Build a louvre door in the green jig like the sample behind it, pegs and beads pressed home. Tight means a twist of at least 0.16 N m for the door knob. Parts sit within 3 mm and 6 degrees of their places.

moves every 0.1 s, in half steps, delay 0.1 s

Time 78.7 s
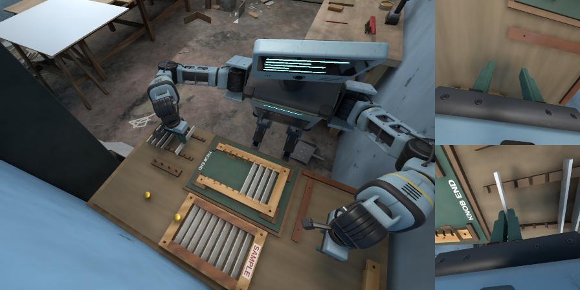C556 R452683376516599494412517545004e430645455 L570670270501600500546500589045e632624314

R602492428488498474500
R603496427488500474500e500494440
R603498427488500474500e502494442
R600500427488500474500e504500439
R600504427487500471500e507508435
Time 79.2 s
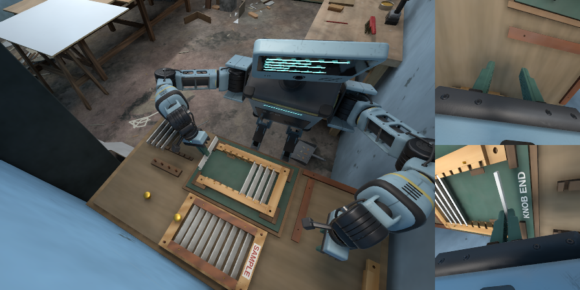C556 R480681357538591484419541541004e430643438 L570670270501600500546500589045e632623314

R599510429488500474500
R596514432488500477500
R584518443491500480500
R562520458493500484500
R536516475495500491500
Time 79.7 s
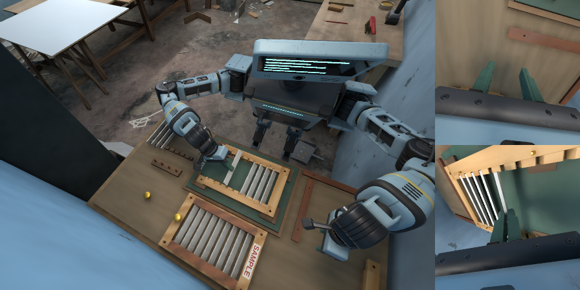C556 R505684340557579477430561537004e434647420 L570670270501600500546500589045e632624314

R515508489
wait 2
R499500502
R500502500
R503504500498500499500
R504508498
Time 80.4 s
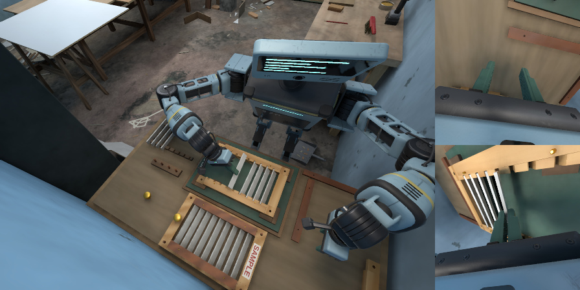C556 R508686338559577476431564536004e435649416 L570670270501600500546500589045e632624314

R505508497
R505508497
R502506494
R501506496499502502500
R503506497495506503500
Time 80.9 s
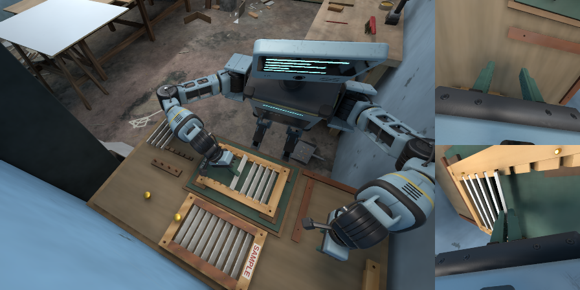C556 R509688337559577476432564535004e435650415 L570670270501600500546500589045e632624314

R505508497495506503500
R507508498496504502500
R507508498
R507508498
R508510496e502494494
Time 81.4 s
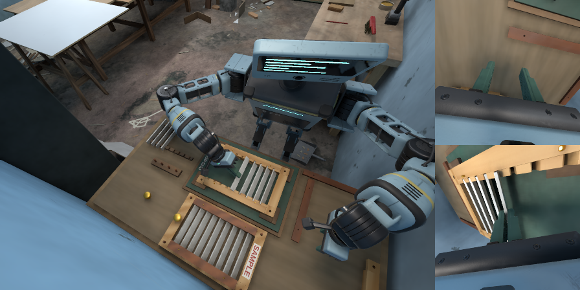C556 R511690336557577471432564535004e435650415 L570670270501600500546500589045e632624314

R507510495e502494494
R505508497e502502494
R507508498
R507508498
R505506497
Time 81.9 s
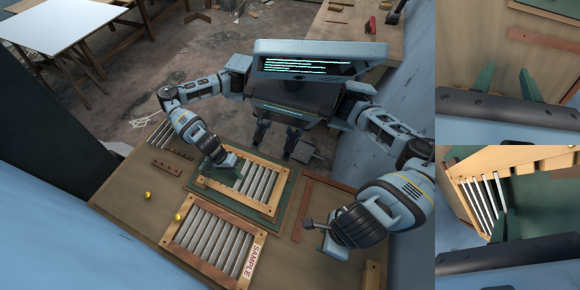C556 R512692335557577471432564535004e436650414 L570670270501600500546500589045e632624314

hold
R500502500
hold
hold
R500502500500500500512
hold
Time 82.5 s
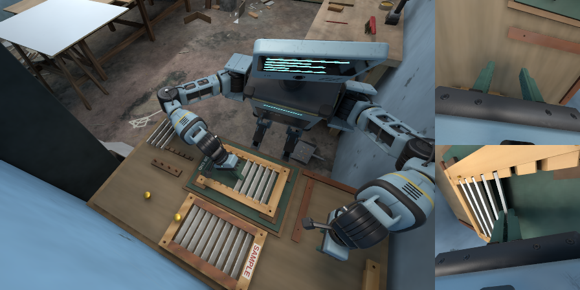C556 R513693335557576471432565535004e436650413 L570670270501600500546500589045e632623314

hold
hold
R492488504
R478470510
R460458523502500504500
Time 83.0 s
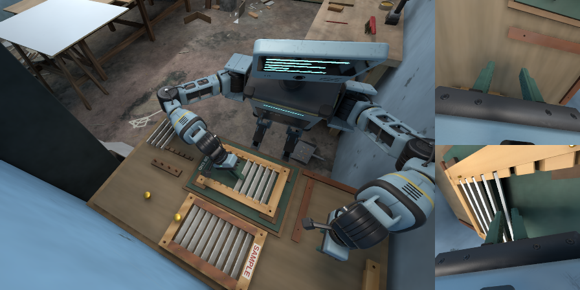C556 R512691335557576471432564535016e436650414 L570670270501600500546500589045e632623314

R440460538507500511500
R420466553510500516500
R405474564510500519500
R396482572512498520500e486480577 Le502500501
R393488575514498524500
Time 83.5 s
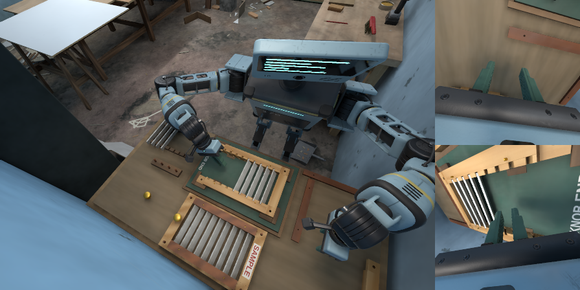C556 R491682348547585476425553539016e431645428 L570670270501600500546500589045e632623314

R392492574514500524500
R392496574514500524500
R390500575514500524500
R391504578515500526500
R391508578515500526500
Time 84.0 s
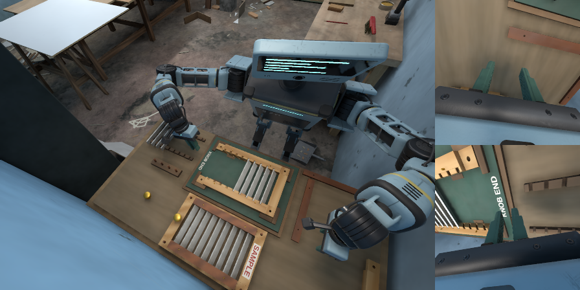C556 R462680368527595486415530544016e430644447 L570670270501600500546500589045e632623314

R389510577514500524500
R390516575514500524500
R396524572512500523500
R412534562512500520500
R438540542508500515500
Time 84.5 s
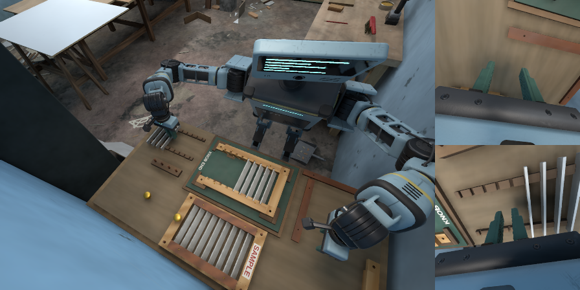C556 R433685388506600497411507546016e431648463 L570670270501600500546500589045e632623314

R465534523505500509500
R487516510
R497504503500500503500
hold
hold
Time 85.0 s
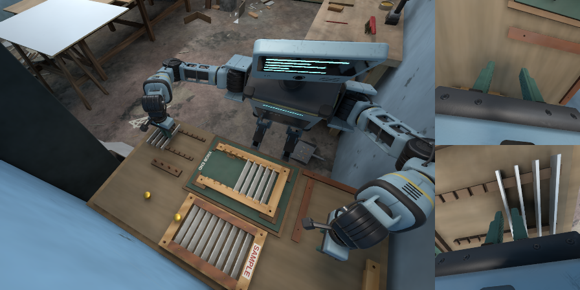C556 R427690392500600500411500546016e433650468 L570670270501600500546500589045e632623314

R500514497
R500526497502500501500
R501530498
R501524498
R500514500
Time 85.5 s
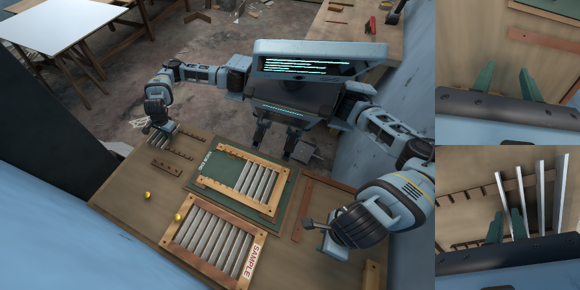C556 R427695392499600501411499546016e432650468 L570670270501600500546500589045e632623314

R500504500
hold
hold
R500500500500500500484
hold
hold
